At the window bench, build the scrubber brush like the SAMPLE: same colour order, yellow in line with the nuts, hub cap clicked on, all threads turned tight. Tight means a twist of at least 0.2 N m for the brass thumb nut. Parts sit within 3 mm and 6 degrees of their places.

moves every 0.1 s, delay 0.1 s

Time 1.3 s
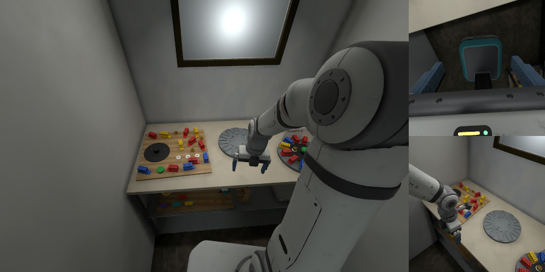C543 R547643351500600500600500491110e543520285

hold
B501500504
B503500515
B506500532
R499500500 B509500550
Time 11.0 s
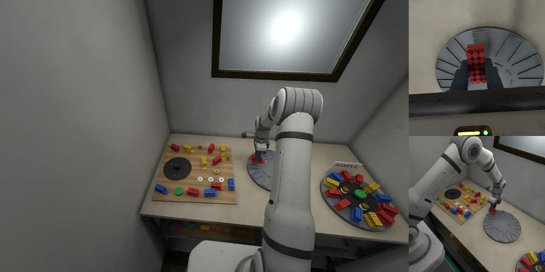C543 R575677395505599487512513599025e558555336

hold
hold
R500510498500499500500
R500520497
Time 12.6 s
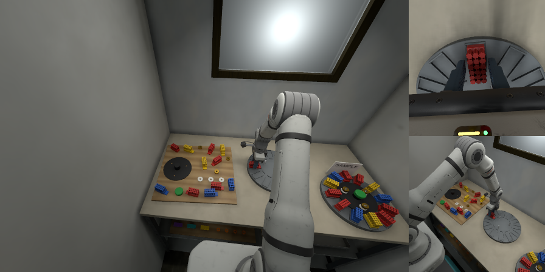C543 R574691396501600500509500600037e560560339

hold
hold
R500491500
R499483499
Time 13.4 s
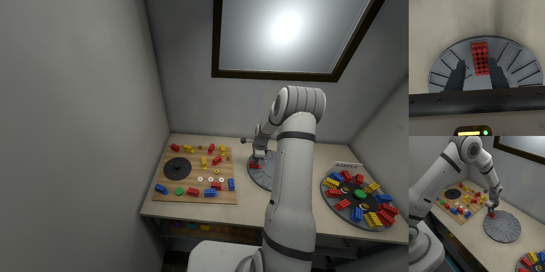C543 R572682394501600500516500599037e558554335

R473491477500528500500
R473494477500532501500
R474496478500534501500
R475497479500534500500
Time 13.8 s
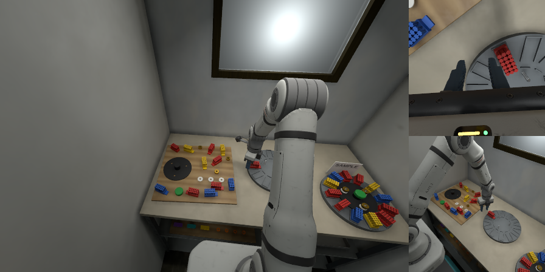C543 R561679385501600500555500584037e552547330

R476498479500534500500
R476500479500534501500
R475501479500534501500
R474503478500534500500
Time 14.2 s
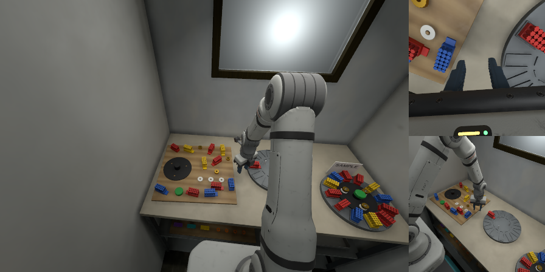C543 R550678376500600500588500547037e546542325

R473505478500530500500
R474507479500526501500
R481509483500518501500
R488510489500510500500
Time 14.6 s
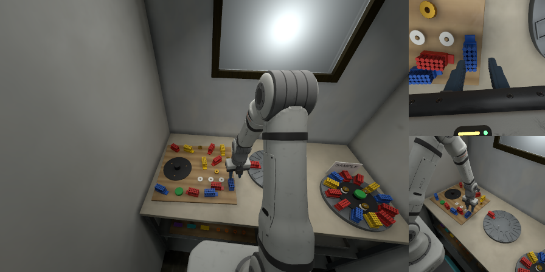C543 R539681367500600500600500507037e540540323

R494507495499504500500
R498503498
hold
hold
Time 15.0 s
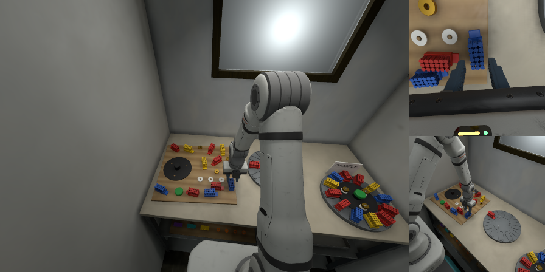C543 R537683365500600500600500501037e538541324

R500508501
R499516502500499500500
R499520501500498500500
R500518500
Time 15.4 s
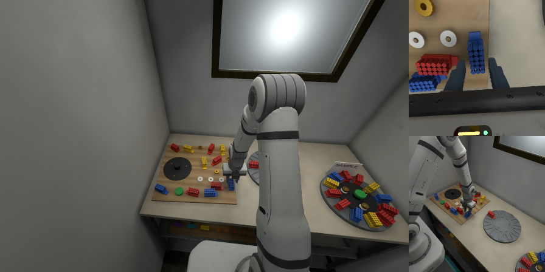C543 R537688365500600499600500502037e538543327

R500513500
R500509500501500500482
R500505500
hold
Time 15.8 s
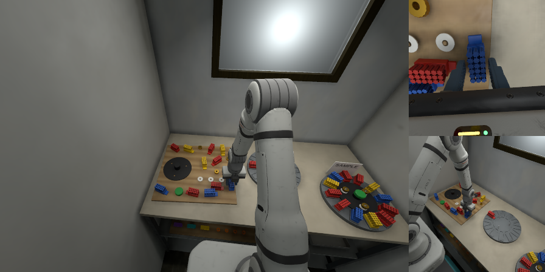C543 R537693365500600500600500503037e538548331

hold
R500500500
hold
hold
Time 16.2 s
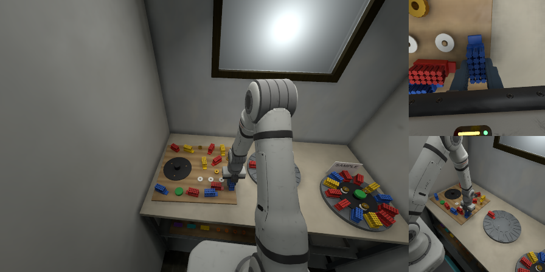C543 R537693365500600500600500503025e538548332

R500500500500500500492
hold
hold
R500492500
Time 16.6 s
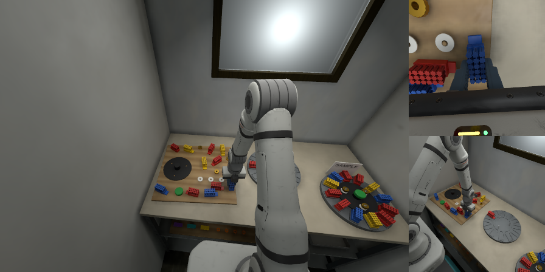C543 R537693365500600500600500503025e538548332

R500483500
R500476499
R502473499
R510476502499498501500
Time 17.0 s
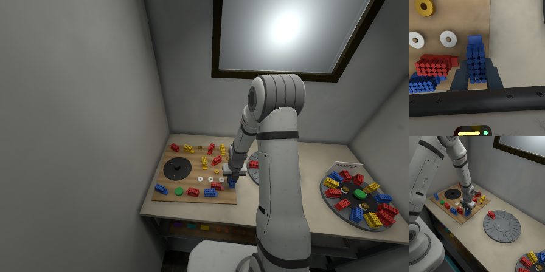C543 R537686365500600501600500503025e538544327

R520481506500495501500
R535485510500489501500
R547487513500483501500
R555490515500478502500
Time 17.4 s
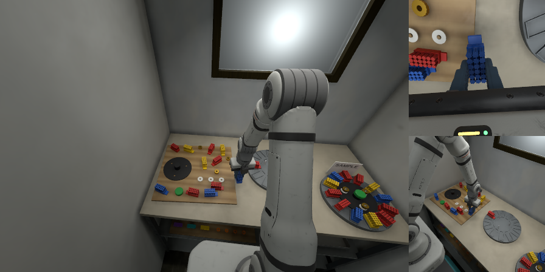C543 R548678368499600500599501515025e544539322

R559492516500474502500
R560494516500470502500
R560495516500468502500
R561497515500467502500
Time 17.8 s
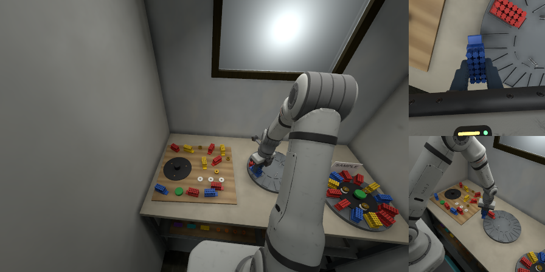C543 R573674375495600499585505552025e558541322

R561497516500466502500
R561499515499466502500
R561500515498467502500
R561502515498470502500
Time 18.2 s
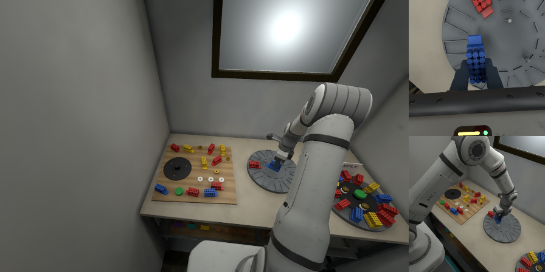C543 R599674381492600494550509586025e572548325

R559503515499473501500
R554505514499478501500
R546506512499483500500
R532508509500490500500
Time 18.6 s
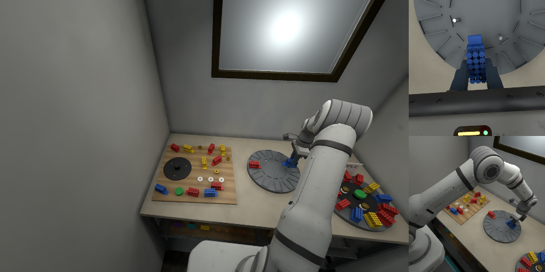C543 R623675388493599489516512598025e585561330

R519509505500495500500
R509505502
R503502501500499499500
hold
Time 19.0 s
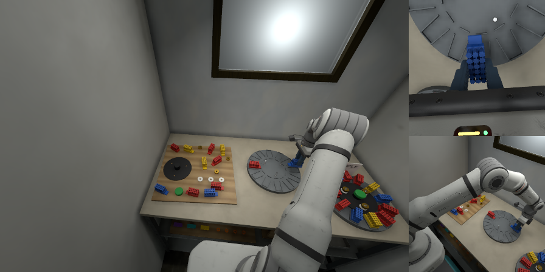C543 R631678389494599488509513599025e590569332

hold
R500508499
R500518498
R500523499
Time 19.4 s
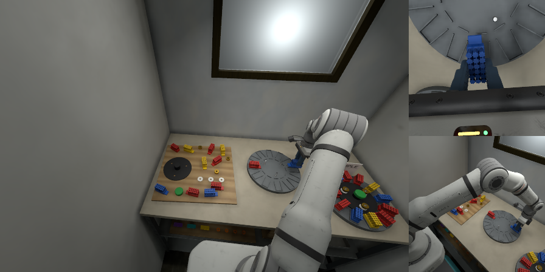C543 R631680389494599488508512599025e590570333

R502522502501500500500
R506517505
R509512506501500500500
R505507503506500497500
